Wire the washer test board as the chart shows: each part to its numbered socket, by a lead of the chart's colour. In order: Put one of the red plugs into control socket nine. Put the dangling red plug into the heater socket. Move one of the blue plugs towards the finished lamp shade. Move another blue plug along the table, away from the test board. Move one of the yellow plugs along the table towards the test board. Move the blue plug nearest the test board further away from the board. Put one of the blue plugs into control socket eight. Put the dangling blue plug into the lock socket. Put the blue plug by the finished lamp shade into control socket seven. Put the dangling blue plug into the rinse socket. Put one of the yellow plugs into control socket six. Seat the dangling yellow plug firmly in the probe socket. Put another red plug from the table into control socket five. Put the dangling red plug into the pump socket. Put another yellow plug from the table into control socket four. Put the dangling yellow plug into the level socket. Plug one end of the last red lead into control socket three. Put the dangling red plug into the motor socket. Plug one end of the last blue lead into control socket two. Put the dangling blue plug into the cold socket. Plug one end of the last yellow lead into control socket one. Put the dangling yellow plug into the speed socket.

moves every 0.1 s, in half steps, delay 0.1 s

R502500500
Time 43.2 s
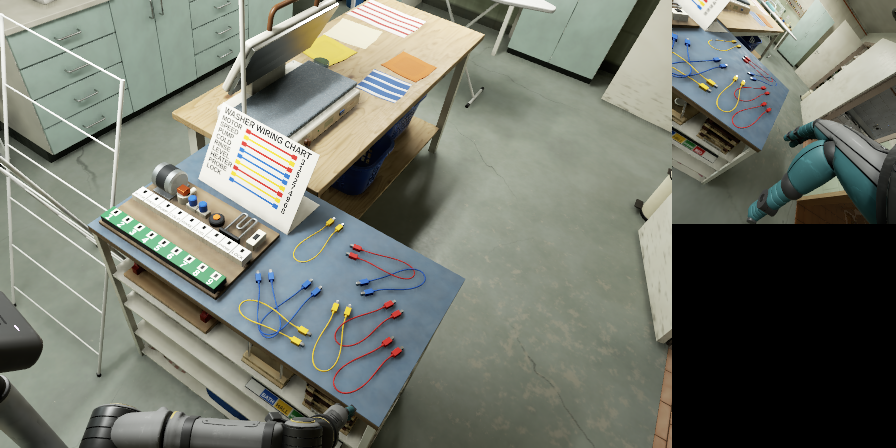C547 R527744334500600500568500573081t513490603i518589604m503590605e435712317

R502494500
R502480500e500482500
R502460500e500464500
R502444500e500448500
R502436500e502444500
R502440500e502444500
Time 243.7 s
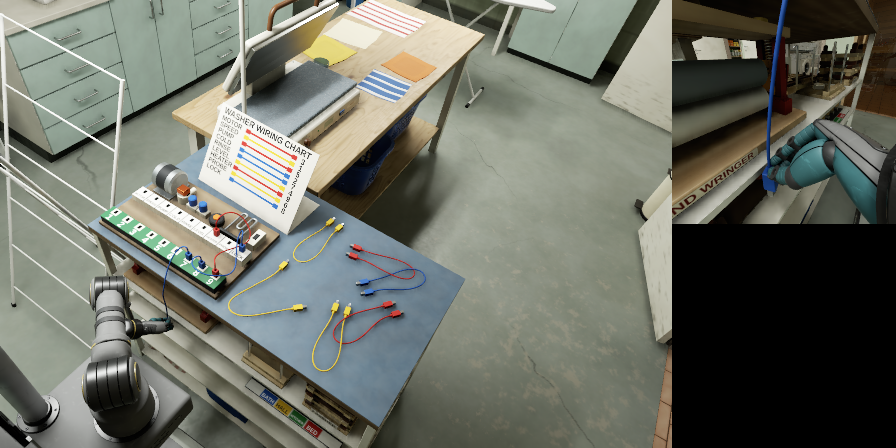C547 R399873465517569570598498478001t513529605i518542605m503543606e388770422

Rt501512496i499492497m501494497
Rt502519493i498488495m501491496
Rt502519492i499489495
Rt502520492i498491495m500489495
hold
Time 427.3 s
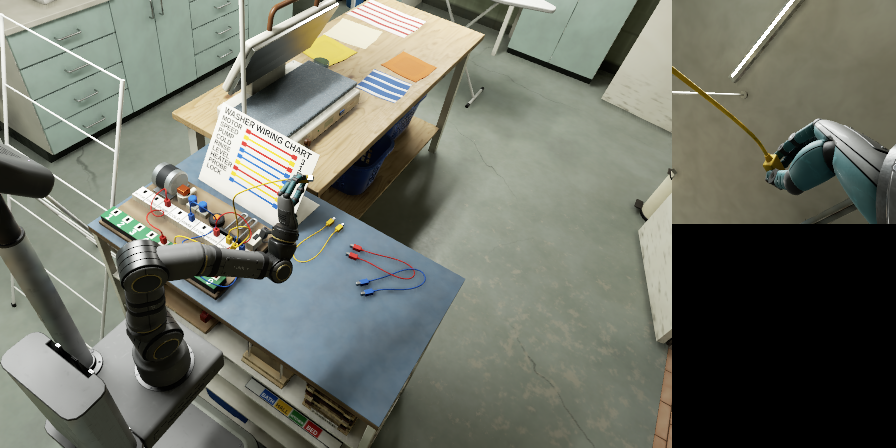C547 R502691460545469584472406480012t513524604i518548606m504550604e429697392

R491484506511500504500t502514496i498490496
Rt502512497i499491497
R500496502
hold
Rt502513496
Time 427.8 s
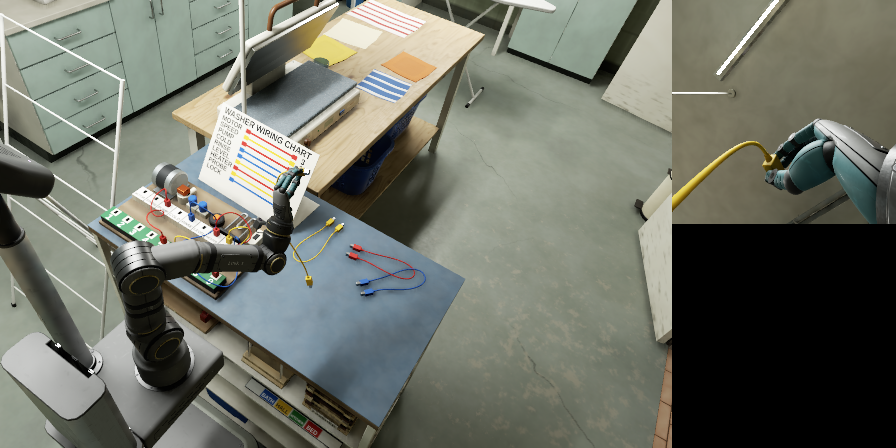C547 R500687461546464582475407473013t513524605i518549606m504550605e427697391

hold
hold
hold
hold
hold
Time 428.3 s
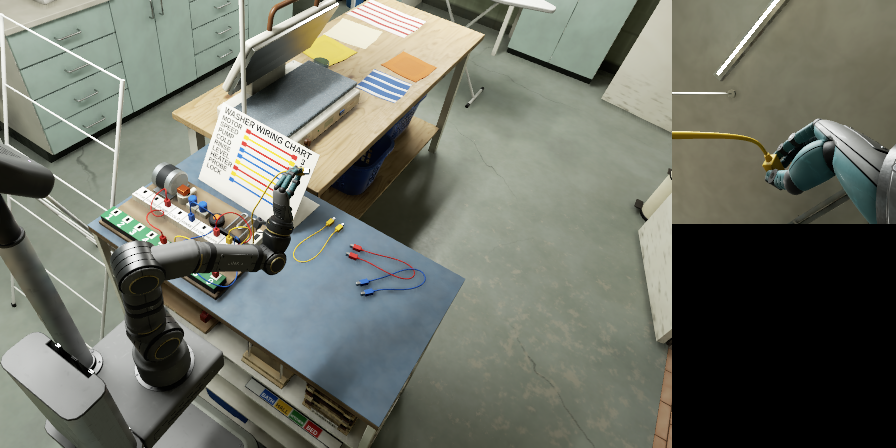C547 R500687461545464582475407473012t513524604i518549606m504550605e427697391

hold
hold
hold
hold
hold
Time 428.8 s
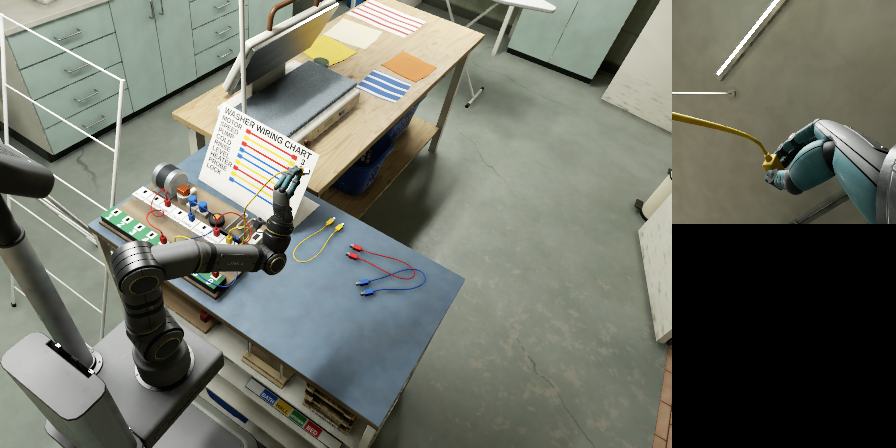C547 R500687461545464582475407473012t513524604i518549606m504550605e427697391

hold
hold
hold
hold
hold
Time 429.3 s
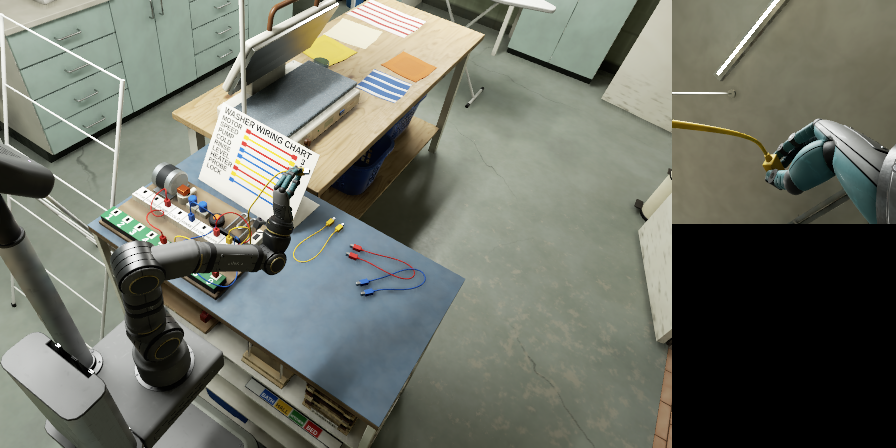C547 R500687461545464582475407473012t513524604i518549606m504550605e427697391

hold
hold
hold
hold
hold
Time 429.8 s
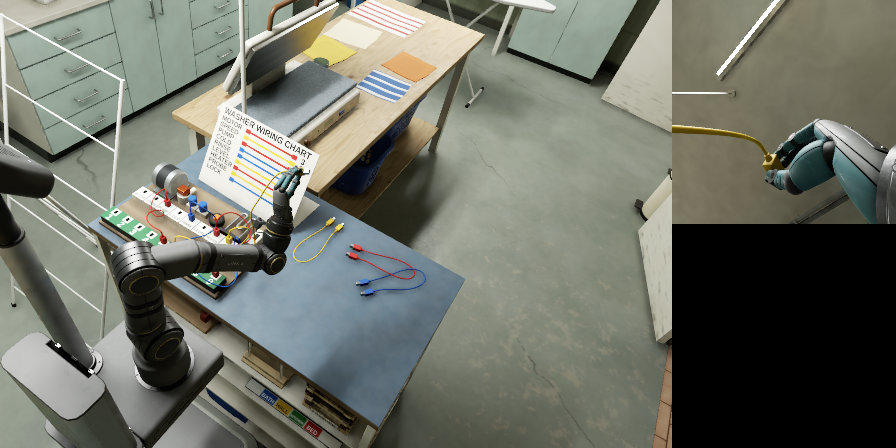C547 R500687461545464582475407473012t513524604i518549606m504550605e427697391

hold
hold
hold
hold
hold
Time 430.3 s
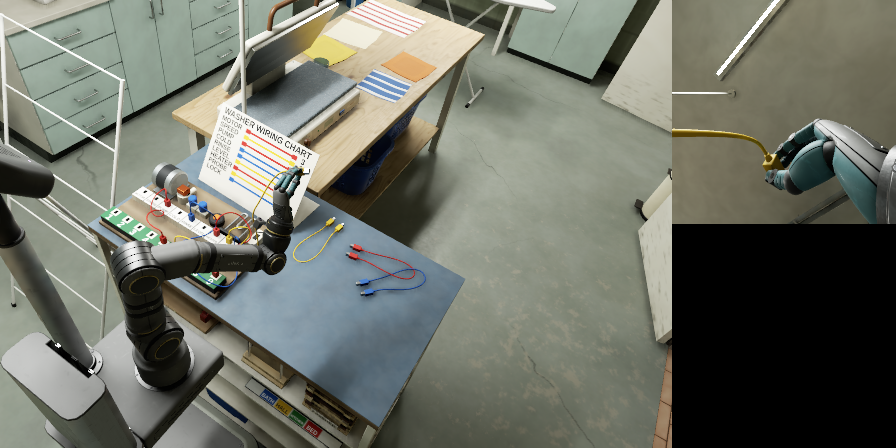C547 R500687461545464582475407473012t513524604i518549606m504550605e427697391

hold
hold
hold
hold
hold
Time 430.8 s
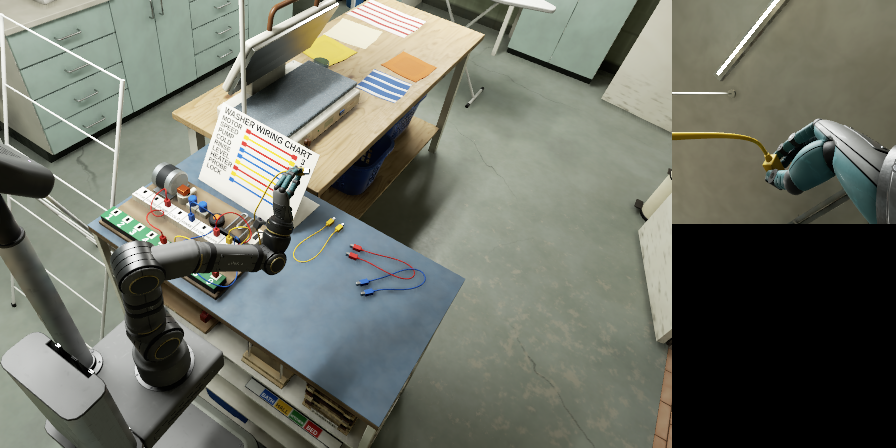C547 R500687461545464582475407473012t513524604i518549606m504550605e427697391

hold
hold
hold
hold
hold
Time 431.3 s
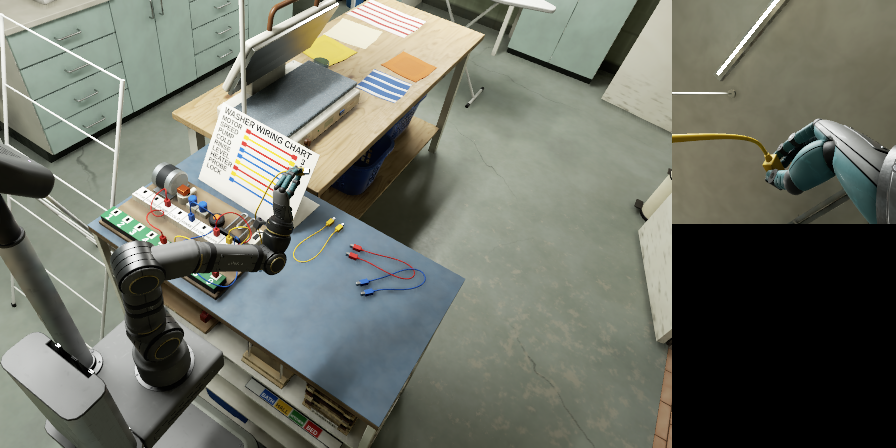C547 R500687461545464582475407473012t513524604i518549606m504550605e427697391

hold
hold
hold
hold
hold
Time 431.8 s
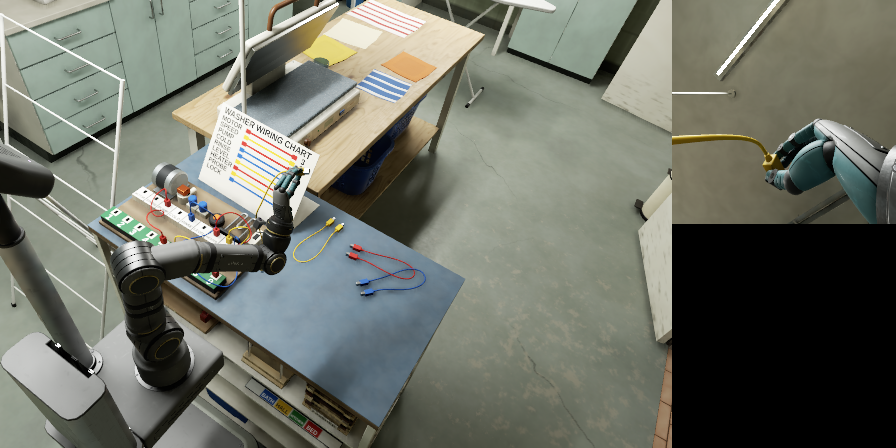C547 R500687461545464582475407473012t513524604i518549606m504550605e427697391

hold
hold
hold
hold
hold
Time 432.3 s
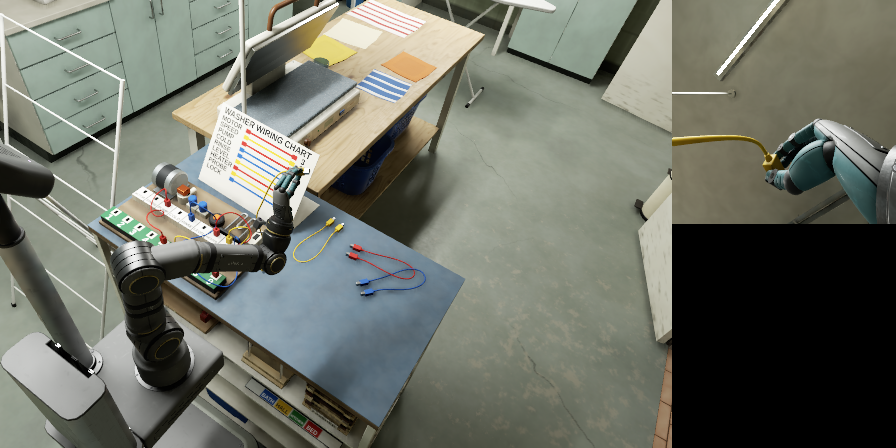C547 R500687461545464582475407473012t513524604i518549606m504550605e427697391

hold
hold
hold
hold
hold
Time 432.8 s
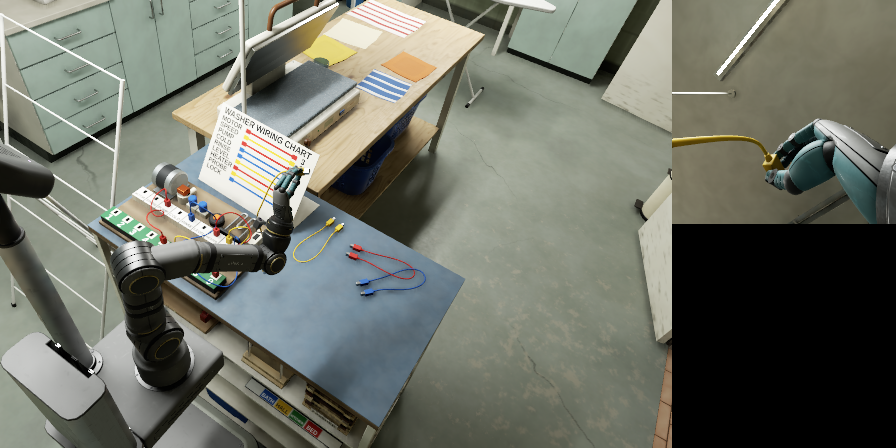C547 R500687461545464582475407473012t513524604i518549606m504550605e427697391

hold
hold
hold
hold
hold
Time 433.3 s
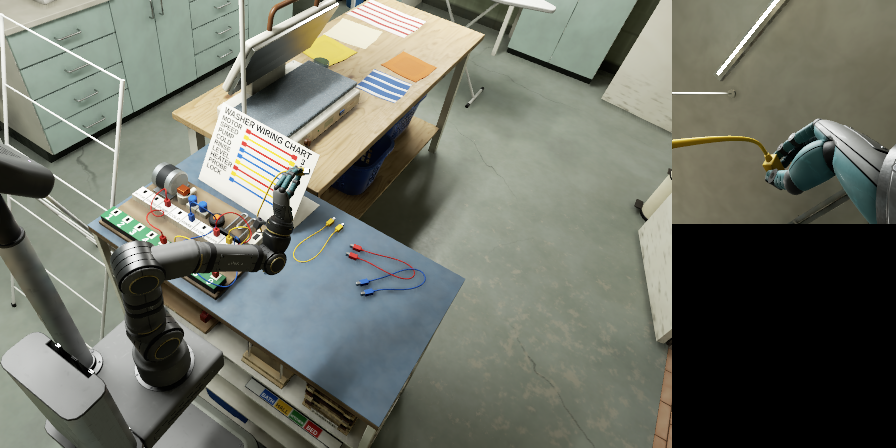C547 R500687461545464582475407473012t513524604i518549606m504550605e427697391

hold
hold
hold
hold
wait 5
Rt503513496
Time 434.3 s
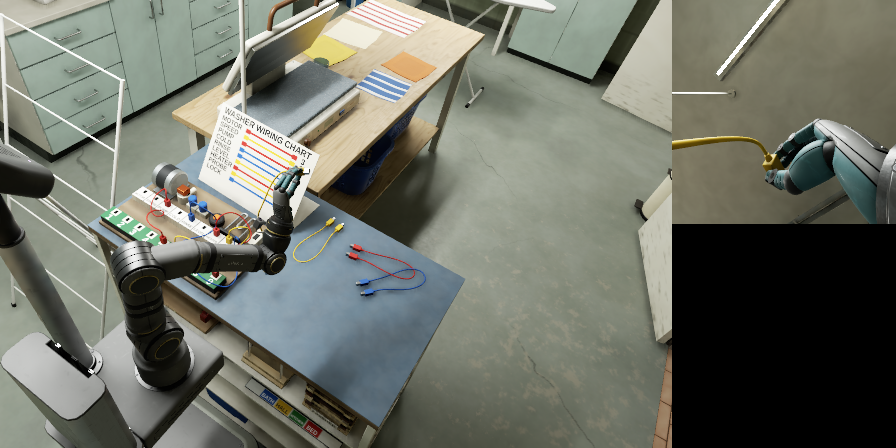C547 R500687461545464582475407473012t513524604i518549606m504550605e427697391

hold
hold
hold
hold
hold
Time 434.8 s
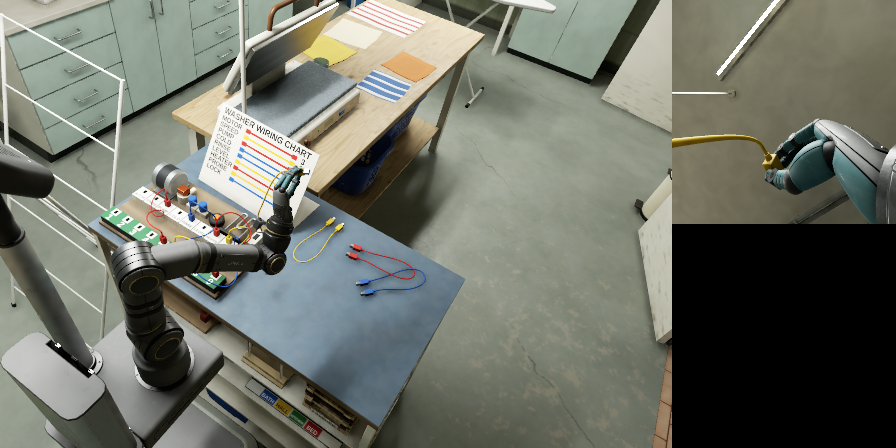C547 R500687461545464582475407473012t514524604i518549606m504550605e427697391

hold
hold
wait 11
Rt501512496
hold
hold
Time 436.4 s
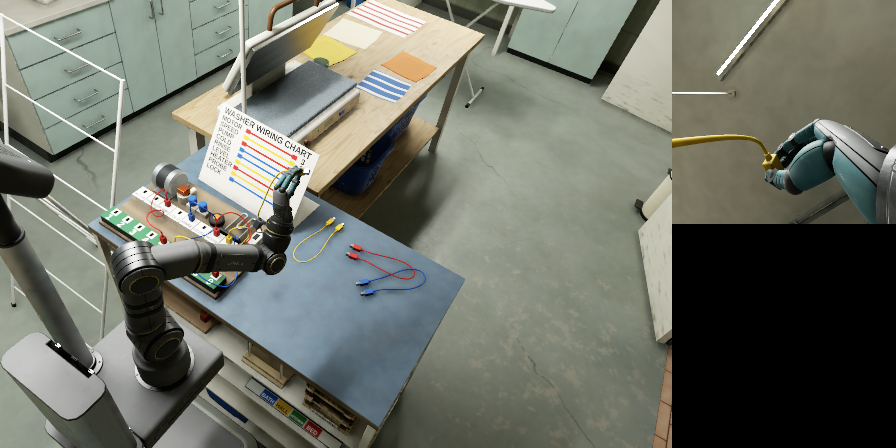C547 R500687461545464582475407473012t514524604i518549606m504550605e427697391

hold
hold
hold
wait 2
B498502500
B490507500
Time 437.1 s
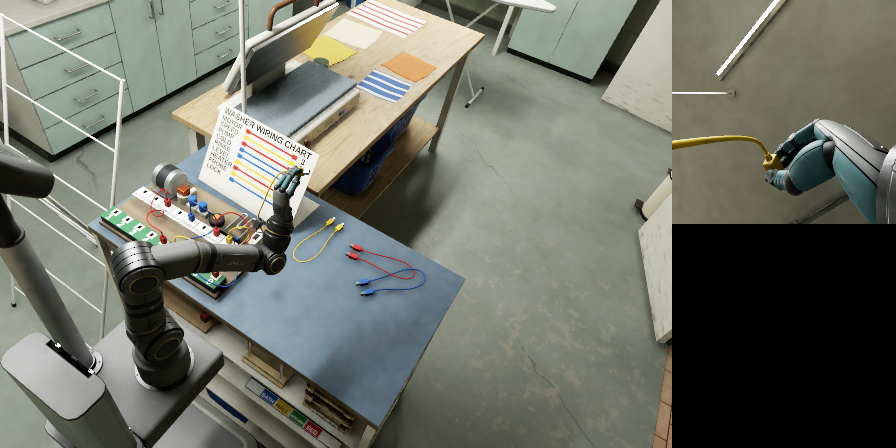C547 R500687461545464582475407473012t514524604i518549606m504550605e427697391

B479515500
B467523500
B458530500
B451535500
B447538500
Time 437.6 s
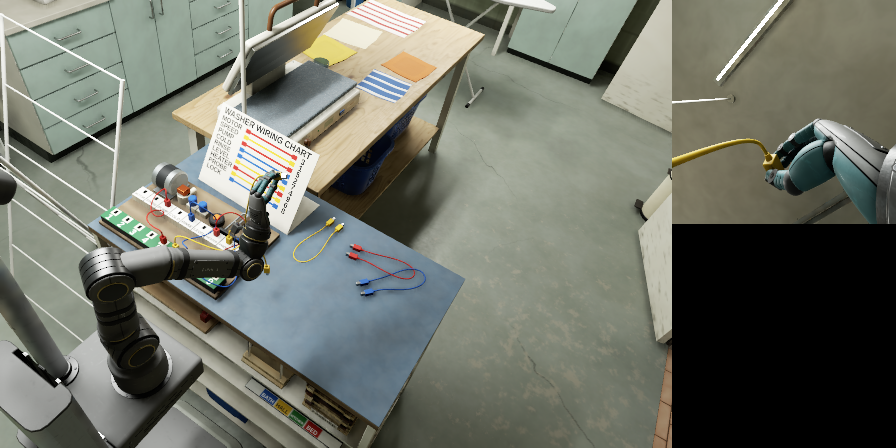C547 R484687454545464582475407473012t514524604i518549606m504550605e414697386

B445539500
B446538500
B450535500
B457531500
B465525500
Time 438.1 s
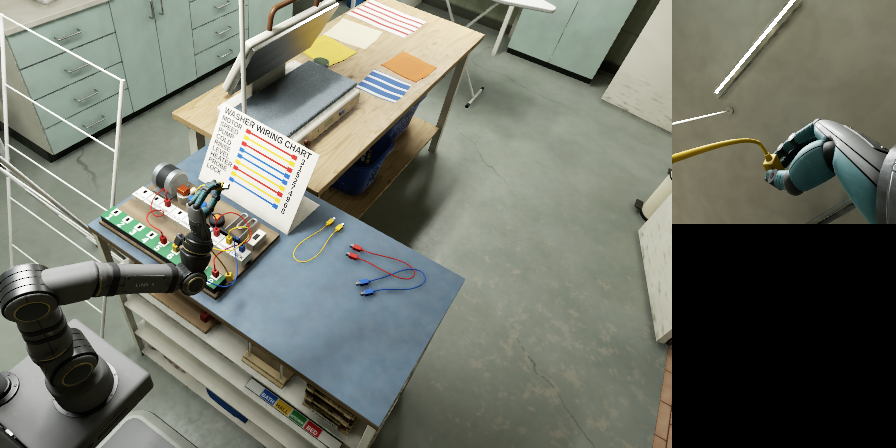C547 R454687441545464582475407473012t514524604i518549606m504550605e383697373

B476518500
B487509500
hold
hold
hold
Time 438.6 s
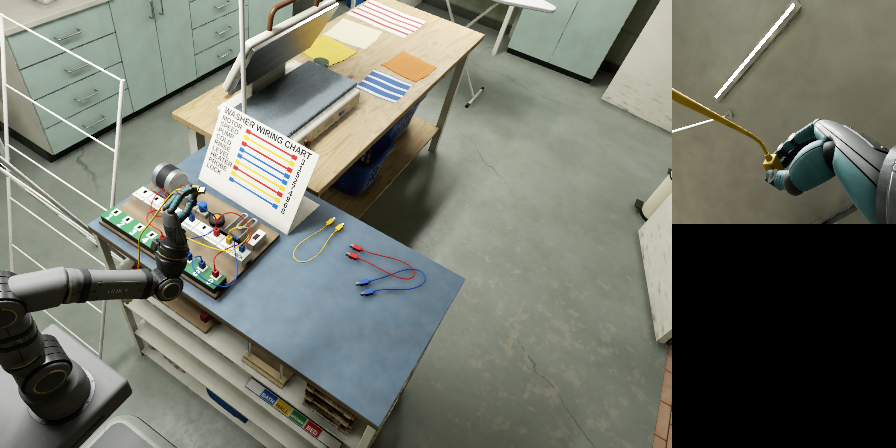C547 R445687437546465582475407473012t514524604i518549606m504550605e371697368

hold
hold
hold
hold
hold
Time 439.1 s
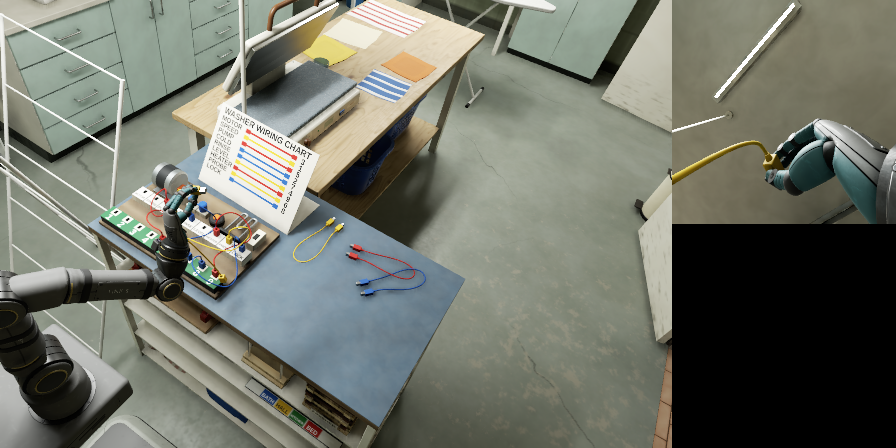C547 R445687437545464582475407473012t514524604i518549606m504550605e371697368

hold
hold
hold
hold
hold
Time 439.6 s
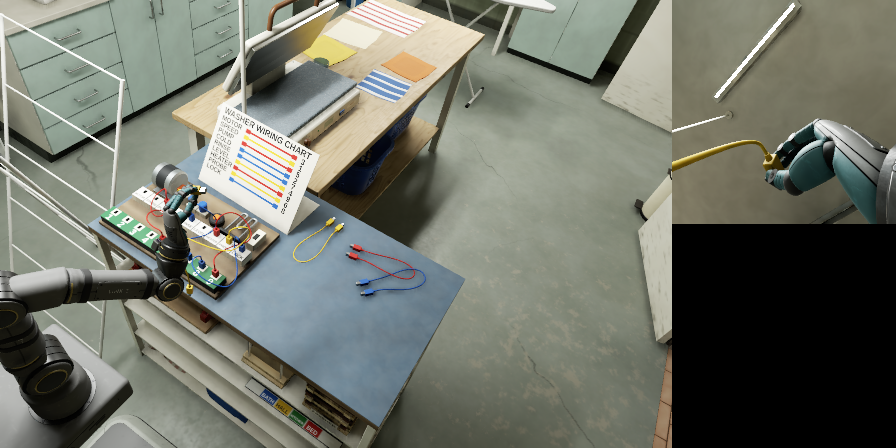C547 R445687437545464582475407473012t514524604i518549606m504550605e371697368

hold
hold
hold
hold
hold
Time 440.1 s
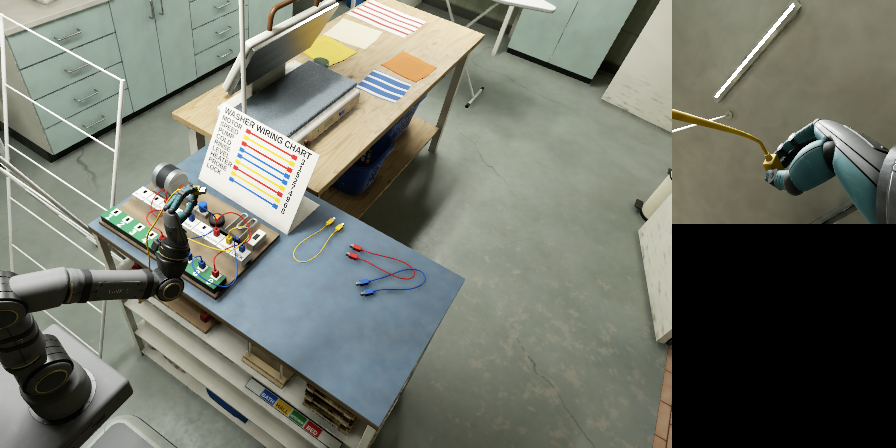C547 R445687437545464582475407473012t514524604i518549606m504550605e371697368

hold
hold
hold
R486508509510500512500t500512497i499490496m500496498
R468518520521498527500
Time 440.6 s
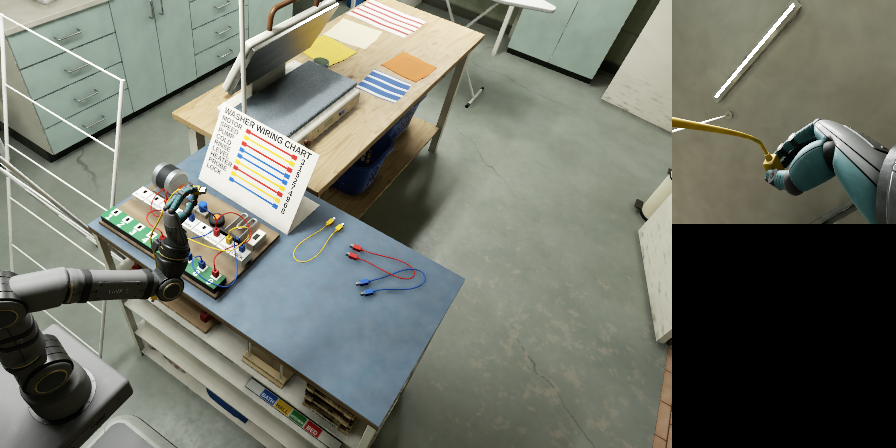C547 R445687437546464582475407473012t514524604i518549606m504550605e371697368

R447528530535498541500
R432536536541496553500
R422544536541498561500t503513496i499493497
R412550534538496567500t503515496i499492497
R406554531533496572500t503517495i499490496
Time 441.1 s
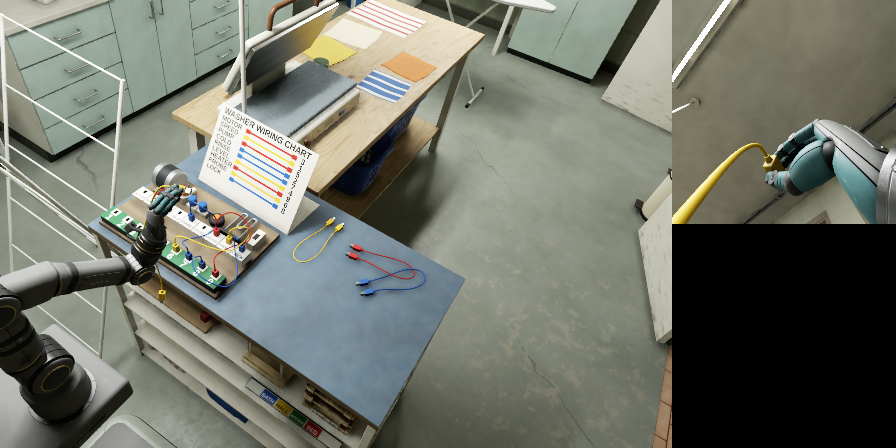C547 R433693443556461573504413451013t513524604i518548605m504550604e368697366

R403558526528494575500t503518494i499489496m500495498
R402562522523492578500
R403566518517490579500
R405570516513490580500i499488495
R407572514509488579500
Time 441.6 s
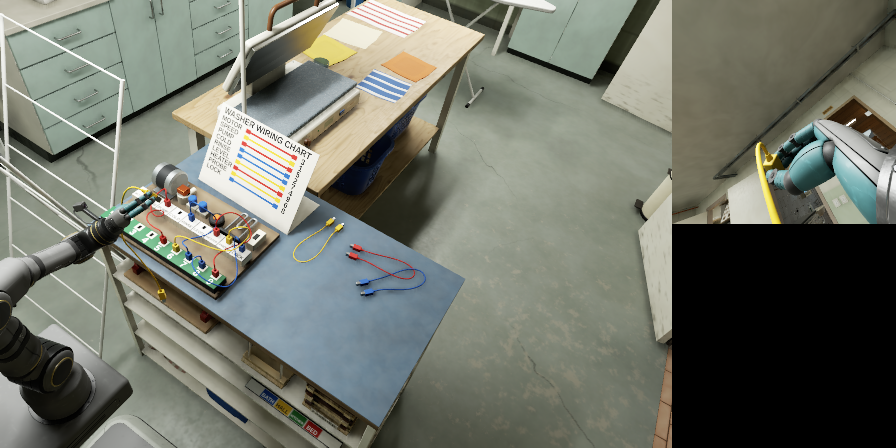C547 R413706448567481571547437438012t513525604i518549606m503550605e365698361

R409576515505488580500
R411578515501486580500
R413578516499488579500
R418580514497488577500
R429588517497492569500
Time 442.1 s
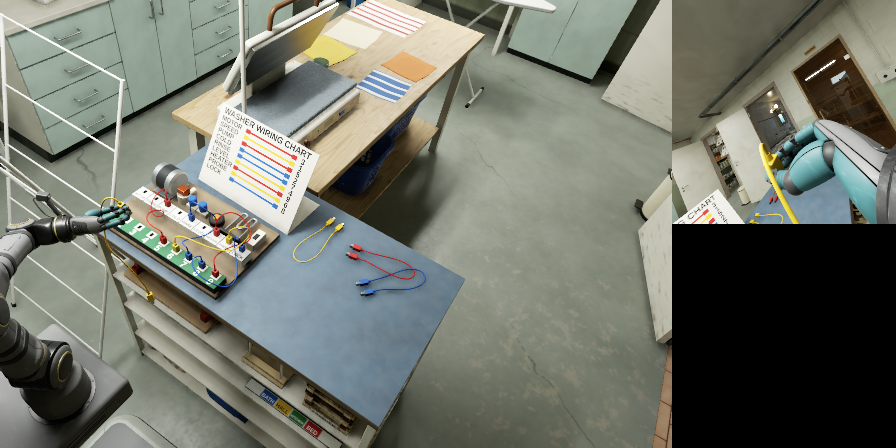C547 R395722451562514577577475442012t513525604i517549606m503550605e366698359

R446596518495492556500
R471608521497496538500
R493618525498498522500
R508626530
R517626536
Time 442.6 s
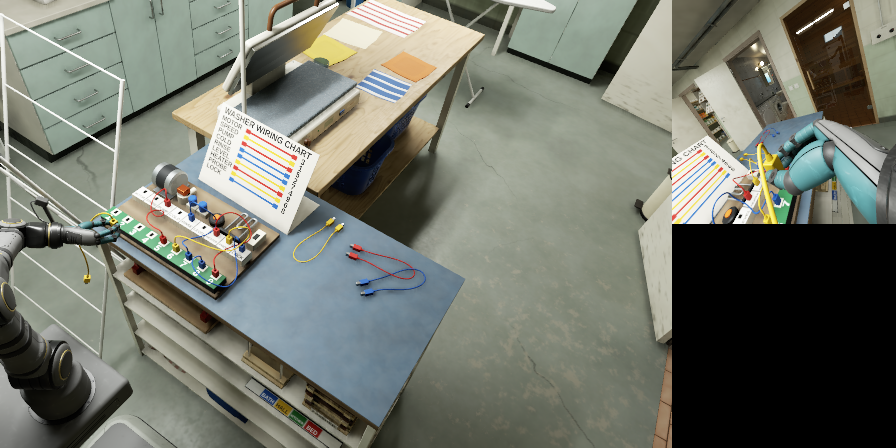C547 R386744455552534579584499445012t513525604i517549606m503550605e366697365

R520622543
R523614549
R524606556
R523596561500498502500
R519580569t501518494i500486495
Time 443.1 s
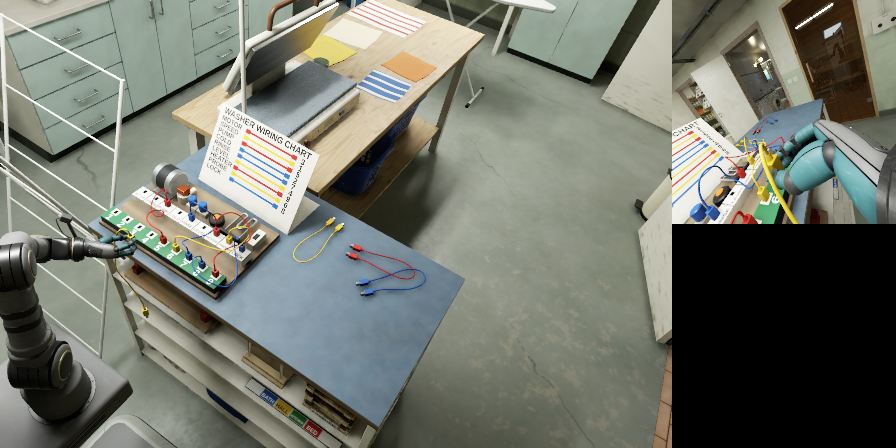C547 R390768464552534578583499445012t513525604i517549606m503550605e366700388

R514564574
R511546580
R506536583
R504528584
R502524584
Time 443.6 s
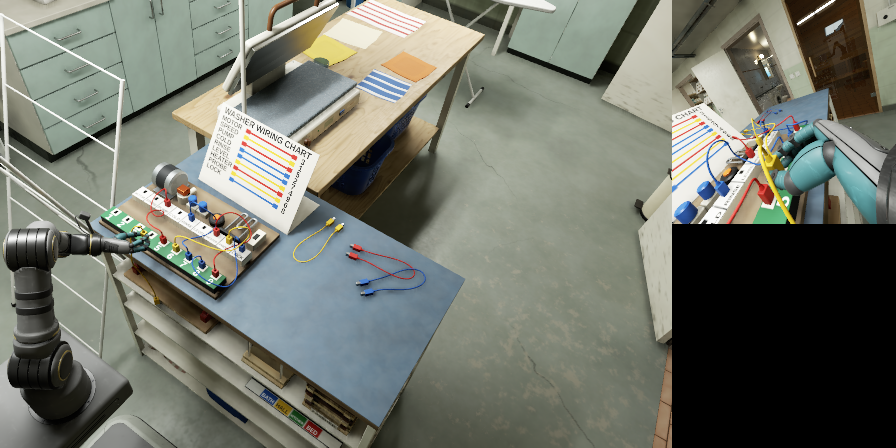C547 R392780480551535578584500445012t512525604i519548606m503550605e367709406

R495522577
R491518566
R486516550
R487512536
R489508522t502513497i498490496m500496499
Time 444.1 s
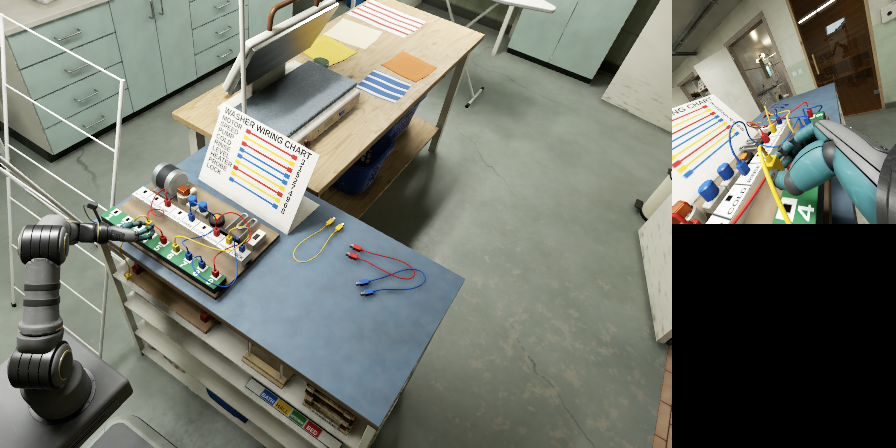C547 R390784494551535579584500445012t512525604i519548606m504550605e366718416

hold
hold
hold
hold
hold
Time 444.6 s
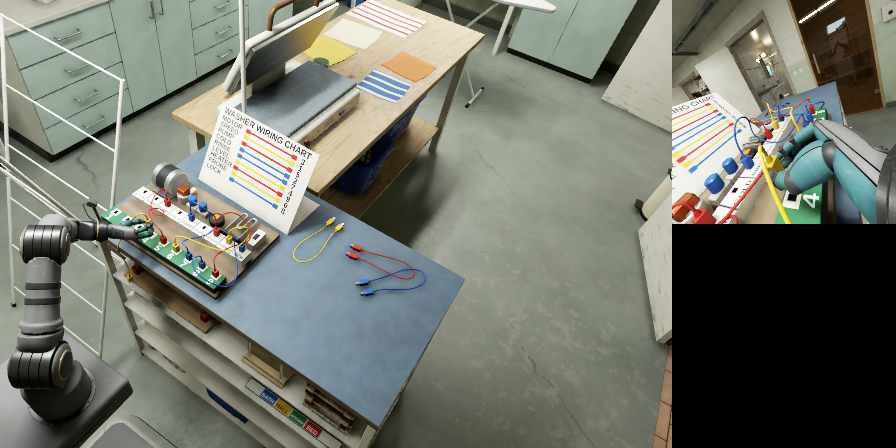C547 R389785496551535579584500446013t512524605i518548606m503550605e365720418

hold
hold
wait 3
R500508500499502504500
R500518500498504510500t501515496
R500528500498504512500
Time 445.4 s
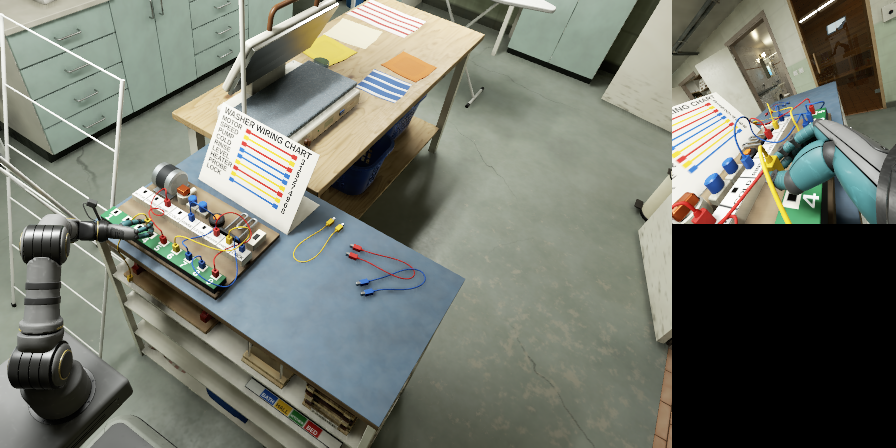C547 R389785496551535579584500446012t512524605i518548606m503550605e365720418

R502530500498504512500
R502526498
R502522498
R502518498
R502514500500500502500
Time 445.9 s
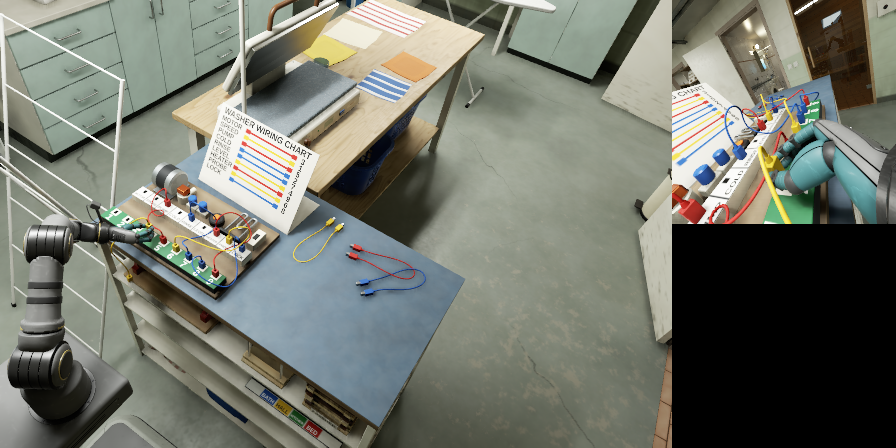C547 R389791496551539577582505444012t511524605i518548606m503550605e366722420

R502510500
hold
R502504498
hold
hold
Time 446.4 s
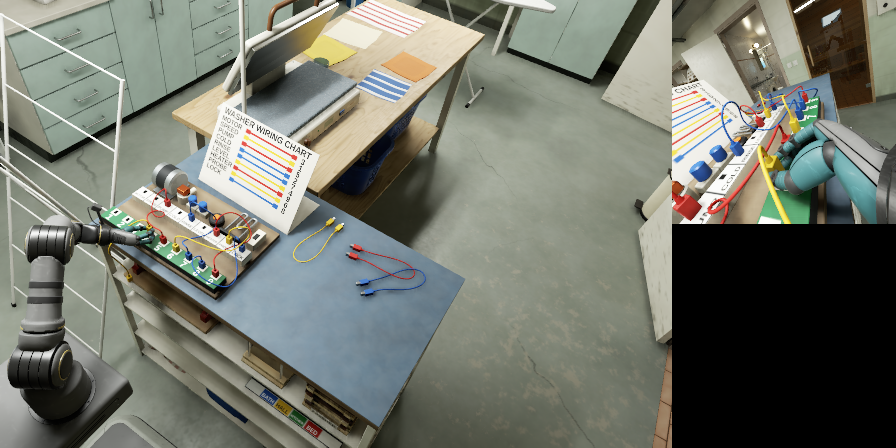C547 R389793496550539577582505444012t511524605i518548606m503550605e366723421

Rt502516495i499488496m500495498
Rt502518494i499487495m500494497
Rt503520493i499486494
R502504500t504529489i499480491m501490496
R500510502t505536482i499475486m501488494
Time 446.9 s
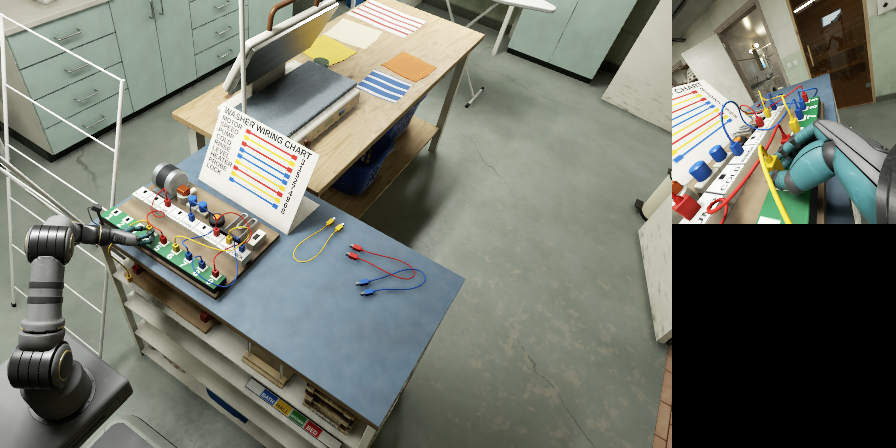C547 R389793496550539577582505444012t512524605i517548606m503550605e366723421

R500516502t505537481i499474486
R499520504m500488494
R499522504
R497526506
R497526506
